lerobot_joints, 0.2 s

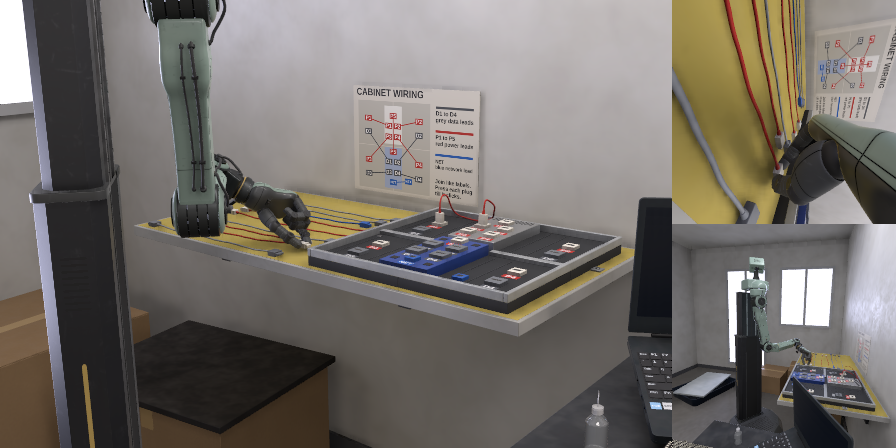R joints -86 6 93 -59 -95 21, 310 378 23, 49 -57 -66, 76 65 0, 2, tips 20 42 148, 21 74 151, 8 52 84, -13 48 74. Torso joints 731. Base. Camera 111 -1481 531, 15 96 -24, 99 -16 -2
{"j1.pos": -85.6, "j2.pos": 5.8, "j3.pos": 92.7, "j4.pos": -58.9, "j5.pos": -94.5, "j6.pos": 20.7, "grip.pos": 2, "thumb_x.pos": 19.6, "thumb_y.pos": 42.0, "thumb_z.pos": 148.4, "index_x.pos": 20.8, "index_y.pos": 74.0, "index_z.pos": 151.1, "middle_x.pos": 8.3, "middle_y.pos": 52.0, "middle_z.pos": 83.5, "ring_x.pos": -13.4, "ring_y.pos": 48.4, "ring_z.pos": 74.1, "t1.pos": 731.2, "forward.pos": 0.0, "left.pos": 0.0, "turn_left.pos": 0.0}

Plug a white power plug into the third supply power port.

{"j1.pos": -84.4, "j2.pos": 4.8, "j3.pos": 98.4, "j4.pos": -58.7, "j5.pos": -96.2, "j6.pos": 16.8, "grip.pos": 0, "thumb_x.pos": 20.6, "thumb_y.pos": 51.0, "thumb_z.pos": 145.4, "index_x.pos": 22.8, "index_y.pos": 61.0, "index_z.pos": 147.1, "middle_x.pos": 8.3, "middle_y.pos": 52.0, "middle_z.pos": 79.5, "ring_x.pos": -13.4, "ring_y.pos": 49.4, "ring_z.pos": 71.1, "t1.pos": 731.3, "forward.pos": -0.1, "left.pos": 0.0, "turn_left.pos": 0.0}
